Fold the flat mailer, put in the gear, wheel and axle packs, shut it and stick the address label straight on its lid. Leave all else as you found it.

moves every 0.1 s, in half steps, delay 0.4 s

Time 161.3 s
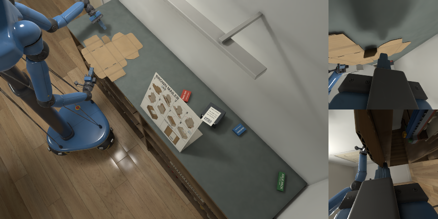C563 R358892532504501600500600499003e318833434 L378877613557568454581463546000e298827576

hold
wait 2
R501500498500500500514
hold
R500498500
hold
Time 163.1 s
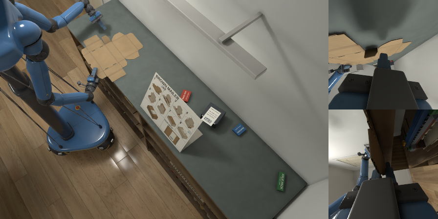C563 R368892531513500599500600500017e316834440 L378877613557568454581463546000e297828575

hold
hold
hold
hold
hold
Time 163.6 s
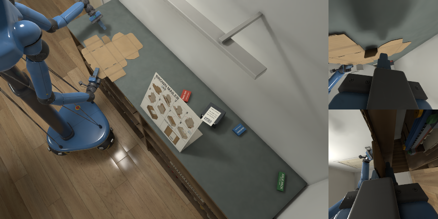C563 R369892530514500599500600500017e316834440 L378877612557568454581463546000e297828575

R501492498506500502500
R504480495513498506500
R505472494518496506500
R505470494521494506500
R505470494523496506500
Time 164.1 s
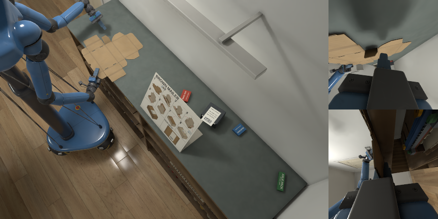C563 R369892530514500599500600500007e316834440 L378877613557568454581463546000e297828575

R505470494523496506500
R504478495516496505500 L511506489499504492500
R504488498 L531518471499510479500
R500496500503500500500 L545526459500514472500
L549528454500514472500
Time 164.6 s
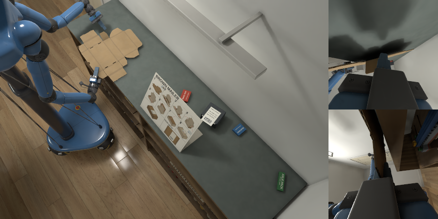C563 R370885529511482598493598518007e319835444 L378877613557568454581463546000e297828575

L547528453499510476500
L545528449498506483500
R500508500499500494500 L534520460500504490500
R499520502497502485500 L515508484
R498528503496502476500
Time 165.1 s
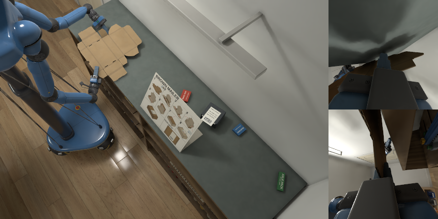C563 R370882528510477597491597523007e319835445 L388883603565554447576447538000e302826576

R498532503494502475500
R498534503493502474500
R498532503493502474500
R498524503495500481535
R499512502
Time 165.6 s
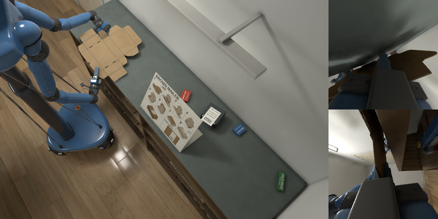C563 R370887529508479597504598521007e324837447 L394886597567550445573442536000e304825575

hold
hold
hold
hold
hold
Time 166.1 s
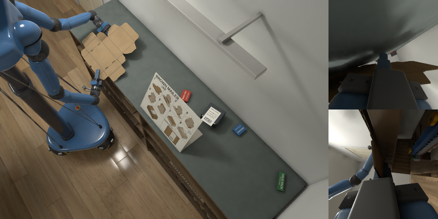C563 R370894529507482598520597517007e328837450 L394886597567550445573442537000e304825575

hold
R500500500498500499500
hold
R483502492493500502500
R452506480484502508500
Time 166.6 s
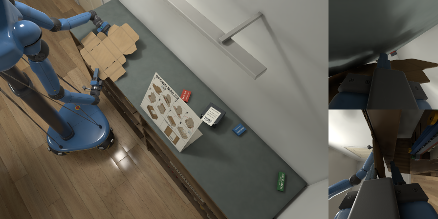C563 R370894529506482598520597516042e328837450 L394886597567550445573442537000e304825575

R430510470477502510500
R426510467475502509500
R444506474481502505500
R474502487490500503500
hold
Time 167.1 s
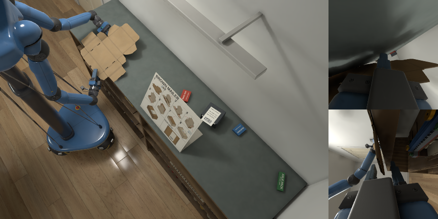C563 R363895527507491599517598507042e316834442 L394887597567550445573442537000e304825575

hold
hold
hold
hold
R496500499 L497498498
